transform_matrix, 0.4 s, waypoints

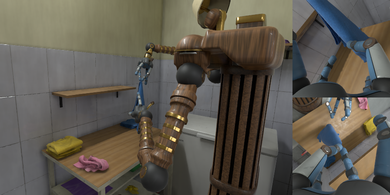R 641 -127 499, 0 40 -91, 97 23 10, 0, tips 0 -10 181, 116 0 177, 0 7 183, -116 0 177. L 568 1 251, 72 -67 -18, -68 -74 0, 50, tips 0 35 179, 146 0 157, 0 -35 179, -146 0 158. Base. Camera -207 993 592, 57 -80 -17, -81 -58 3
right matrix: -0.248 0.969 -0.003 0.641 0.886 0.228 0.405 -0.127 0.393 0.098 -0.914 0.499; gripper: 0.000; thumb: 0.000 -0.010 0.181; index: 0.116 0.000 0.177; middle: 0.000 0.007 0.183; ring: -0.116 0.000 0.177
left matrix: 0.134 -0.678 0.723 0.568 -0.121 -0.735 -0.667 0.001 0.984 0.002 -0.180 0.251; gripper: 0.050; thumb: 0.000 0.035 0.179; index: 0.146 0.000 0.157; middle: 0.000 -0.035 0.179; ring: -0.146 0.000 0.158
base: 0.000 0.000 0.000

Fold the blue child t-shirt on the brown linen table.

right matrix: -0.250 0.968 -0.004 0.640 0.886 0.230 0.403 -0.128 0.391 0.097 -0.915 0.499; thumb: 0.000 0.003 0.174; index: 0.116 0.000 0.176; middle: 0.000 -0.012 0.173; ring: -0.116 0.000 0.176
left matrix: 0.125 -0.733 0.669 0.593 -0.133 -0.680 -0.721 0.001 0.983 0.002 -0.183 0.251; gripper: 0.039; thumb: 0.000 0.029 0.179; middle: 0.000 -0.030 0.179
